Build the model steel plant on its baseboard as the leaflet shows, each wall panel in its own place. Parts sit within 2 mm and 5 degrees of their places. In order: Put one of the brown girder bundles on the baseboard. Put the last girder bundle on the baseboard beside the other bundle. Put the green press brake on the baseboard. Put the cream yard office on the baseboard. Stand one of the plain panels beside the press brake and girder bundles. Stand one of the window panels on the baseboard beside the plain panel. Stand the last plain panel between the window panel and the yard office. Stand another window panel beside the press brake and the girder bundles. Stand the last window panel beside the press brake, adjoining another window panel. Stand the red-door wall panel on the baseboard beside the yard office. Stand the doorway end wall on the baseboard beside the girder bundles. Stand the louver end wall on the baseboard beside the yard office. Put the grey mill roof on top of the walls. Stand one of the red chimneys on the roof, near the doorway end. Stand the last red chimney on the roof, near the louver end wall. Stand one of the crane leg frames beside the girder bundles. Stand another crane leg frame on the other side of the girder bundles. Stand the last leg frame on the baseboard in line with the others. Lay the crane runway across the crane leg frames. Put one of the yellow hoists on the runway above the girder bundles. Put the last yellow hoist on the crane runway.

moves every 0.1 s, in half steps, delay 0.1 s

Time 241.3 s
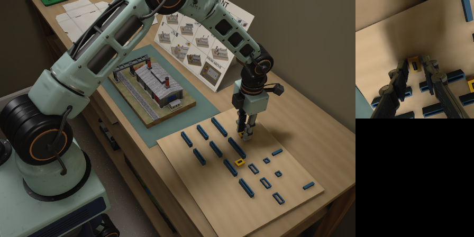C547 R549709431500600500537500407027e490577409

R500500500500500500473
hold
hold
hold
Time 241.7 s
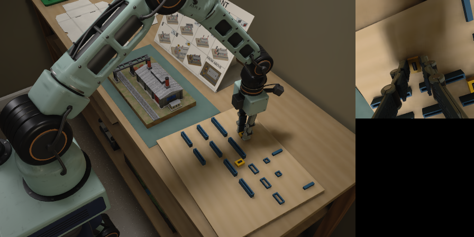C547 R549709431500600500537500407017e490577409

hold
hold
R500496500
R500486500
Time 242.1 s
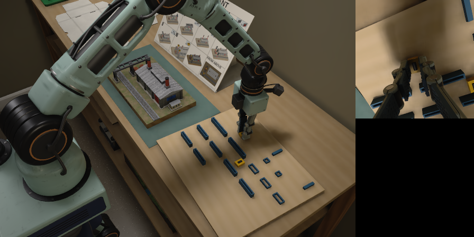C547 R549709431500600500537500407017e490577409

R500474500
R500466500
R500466500
R500480500
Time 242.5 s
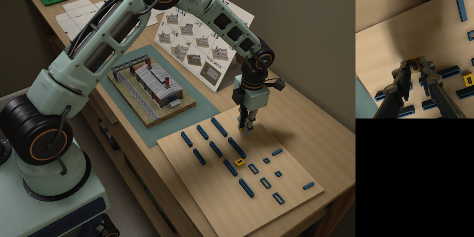C547 R549703431500600500537500407017e488574408

hold
hold
R500500500
R499496502
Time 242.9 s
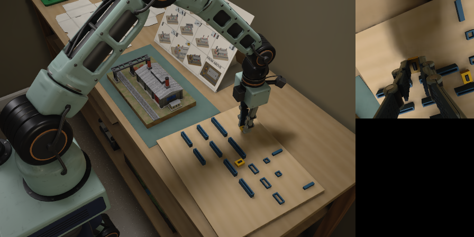C547 R549701431500600500537500407017e487573408

R495486504
R488474509500502500500
R472470525500508500500
R455470543499514502500
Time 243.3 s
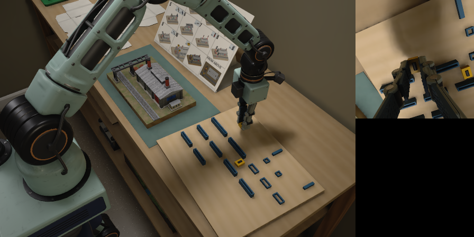C547 R547697432500600500536500407017e486571408

R440470556499522502500
R437468563500530500500
R433466561500534500500
R432466563500534500500
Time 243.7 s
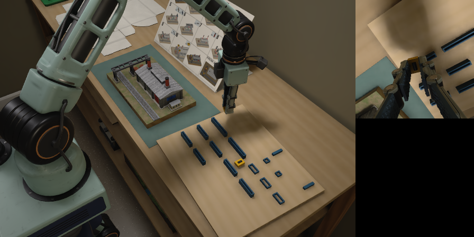C547 R534691444500600500518500402017e476566412

R432466563499534502500
R434466564499536502500
R434466564500536500500
R434466564500536500500
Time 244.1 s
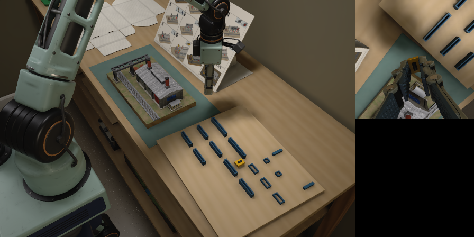C547 R519683458500600499491499400017e463562417

R434466564500534500500e441496522
R431470564500534500500
R431476564500536500500
R431482564500536500500
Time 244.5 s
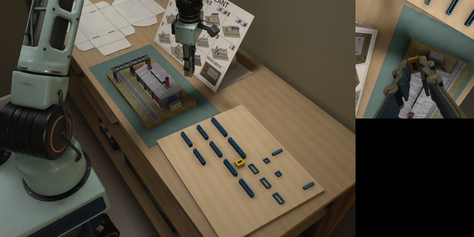C547 R504676472500600499465500406017e450560422

R430492566500534500500
R427498567500534500500
R426500569502536501500
R430500566502536501500
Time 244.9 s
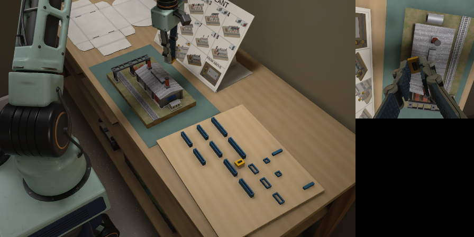C547 R489674487501600499441499419017e440563427

R429500568502536501500
R429502568500534500500
R430502566500530500500
R431502564500524500500
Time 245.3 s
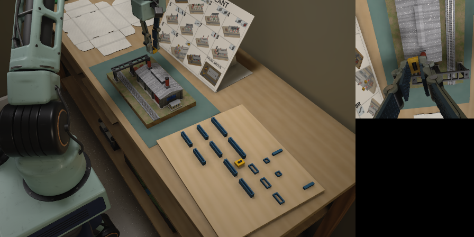C547 R473674501500600498422499437017e432569433

R440512556502516501500
R452526544502510501500
R472544525
R487554511
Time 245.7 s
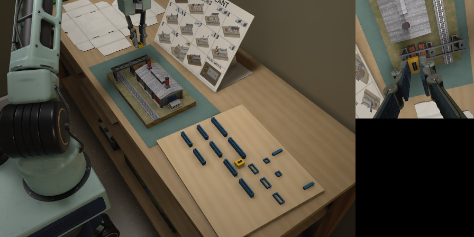C547 R461678512500600498416499446017e426577438

R498552503
R502542501
R500528500
R500512500
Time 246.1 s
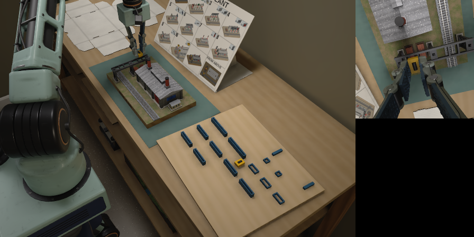C547 R461688513500600499416499446017e426583441

R500504500
hold
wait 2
R501504498
R501506498
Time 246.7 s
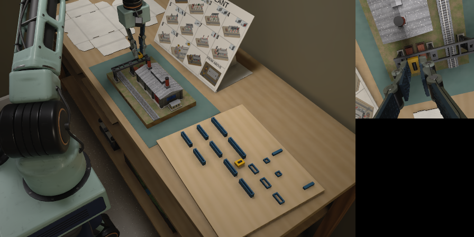C547 R461689513500600499416500446017e426583441

R500508500
R500506500
R500506500
R500504500
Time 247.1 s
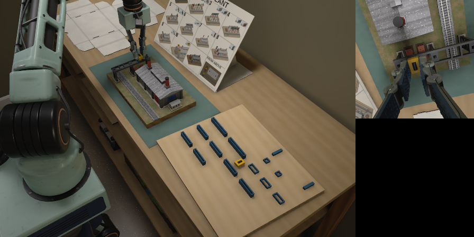C547 R461691513500600499416500446017e426584442

R500506500
R500506500
R500506500
R500506500
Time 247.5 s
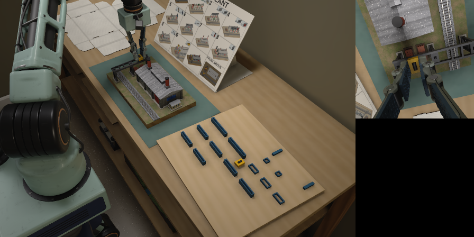C547 R461692513500600499416500446017e426585442

R500506500
R500506500
hold
hold
R500500500
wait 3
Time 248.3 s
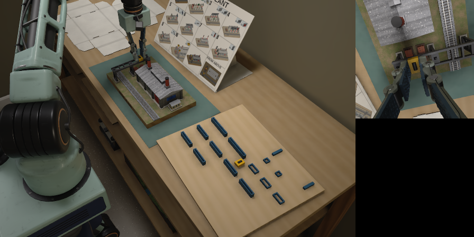C547 R461693513500600499416500446017e427585442

R500500500500500500510
R500500500500500500507
hold
hold
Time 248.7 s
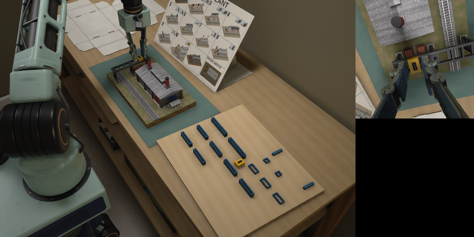C547 R461693513500600499416500446024e426585442

R500494500
R500474500
R501454498
R502438497
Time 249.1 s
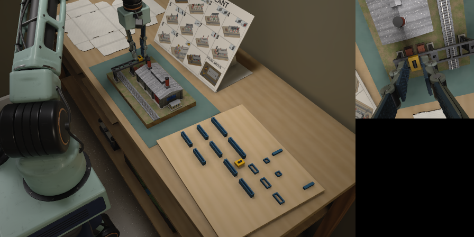C547 R461689513500600499416500446024e426584442

R509438489498498499503
R523448472498496499500
R537468452500492500500
R552484433500486500500
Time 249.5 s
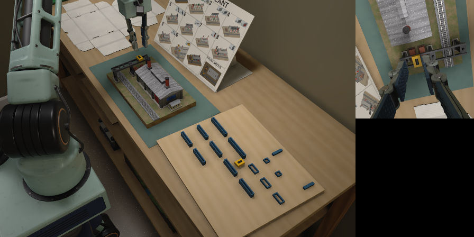C547 R464677509501600499417500444027e427576437

R559496421500478500500
R561500417500470500500
R561498417497466501500
R561498417497464501500
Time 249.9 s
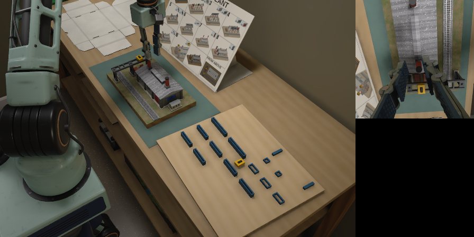C547 R477676491501600500429500430027e432565429

R561500417500464500500
R560500419500464500500
R561500417498462499500
R563504418498462499500
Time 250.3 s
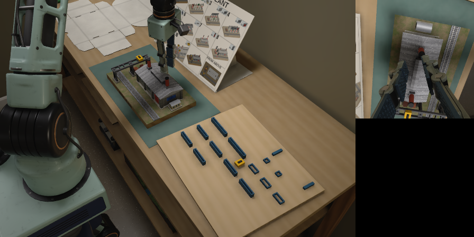C547 R490676473500600500451500413027e440557421

R561508417497464501500e536484472
R560516419499464502500e539490476
R559522421500464500500
R559524421498464499500
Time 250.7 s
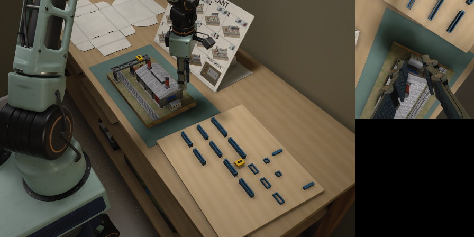C547 R503679456500600500477500403027e449553414

R558526423498464499500
R559528421500464500500
R559528421500464500500
R558528418500462500500
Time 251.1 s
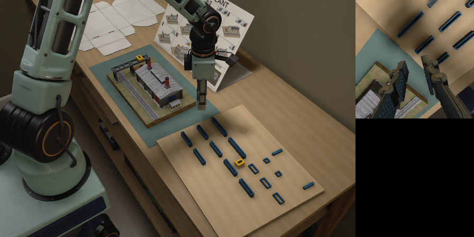C547 R516685439500600500504500400027e460553408

R559526421500462500500
R559526421498464499500
R560526419498466499500
R559526421500468500500
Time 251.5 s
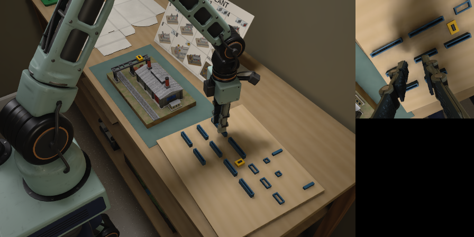C547 R529691421500600499532500405027e472555401

R557526424500470500500
R549524431500478500500
R539524448500488500500
R522528469
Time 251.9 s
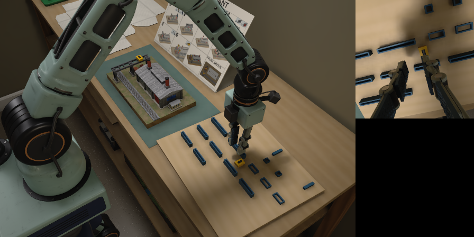C547 R540696406499600500549500413027e484559393

R510530487498498499500
R502520497
hold
R500502500
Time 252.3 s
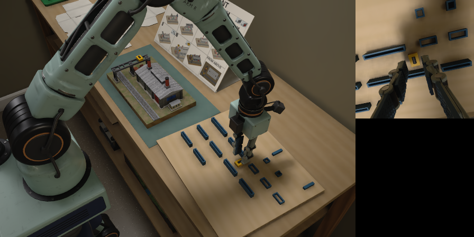C547 R542701403499600499551500414027e489563392

hold
hold
hold
R497514501
R497530501
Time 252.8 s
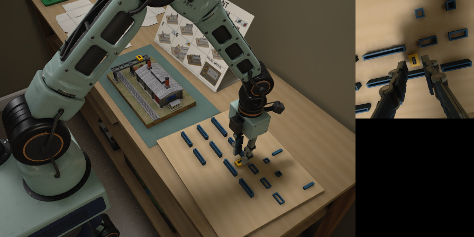C547 R542701403499600499550500414027e489563392

R497534501
R500530500501500498500
R500518500
hold
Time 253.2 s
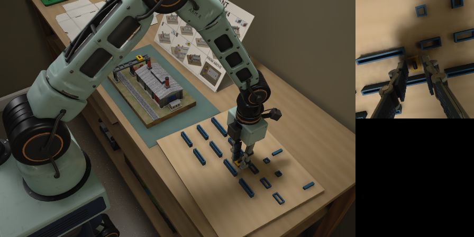C547 R542708403500600499550500414027e492567393

hold
R500500500502500501473
hold
R500500500500500500500
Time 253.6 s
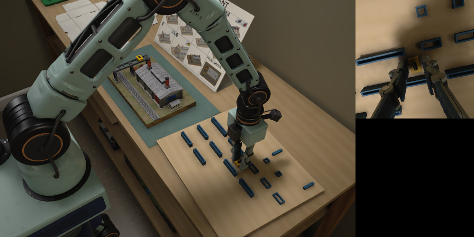C547 R542709403499600500550500414023e492567393

hold
hold
hold
R500498500
R500486500
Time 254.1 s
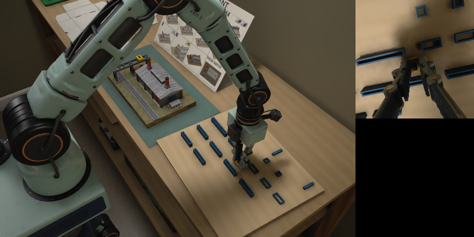C547 R542708403500600500550500414017e492567393

R498474499
R500466500
R500466500
R500478500
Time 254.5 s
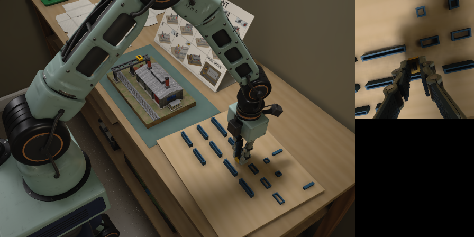C547 R542703403500600500550500414017e490564392

hold
hold
hold
hold
R495486504
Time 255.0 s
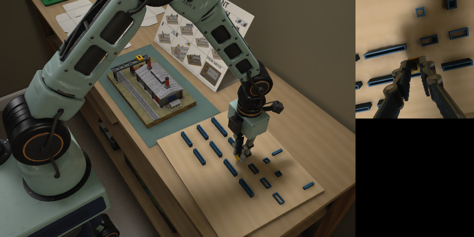C547 R542701403499600500550500414017e488563392

R489474512500502500500
R471470530500506500500
R453474547500512500500
R441472563500520500500e444476537
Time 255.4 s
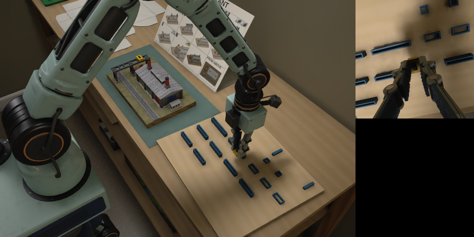C547 R539697406500600500549500413017e484559393

R433470570499528502500
R432470571499532502500
R431470573500534500500
R430472570500534500500
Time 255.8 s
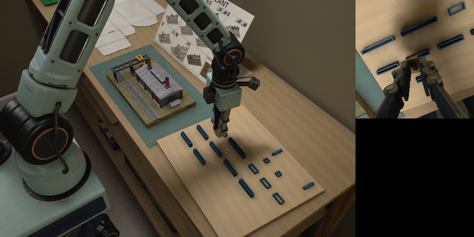C547 R525690420500600500531500405017e471554400

R430470570500536500500
R432470571502536501500
R433470570501534503500
R433470570499534502500
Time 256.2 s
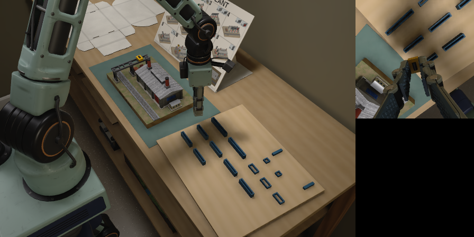C547 R510684436501600500504500400017e457550405

R431470573500536500500
R431470573500536500500
R433472570502534501500
R429480572502536501500
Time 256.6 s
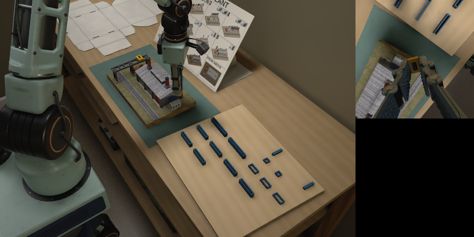C547 R495677451501600499478499402017e445549408

R428490574500536500500
R428498574500534500500
R427504576500536500500
R428510574502536501500
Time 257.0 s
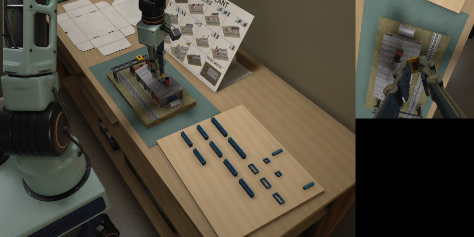C547 R479674467501600499453499412017e435551413

R432518571502534501500
R431524573502534501500e453538542
R430526570502534501500e453542542
R430526570500532500500e458544538
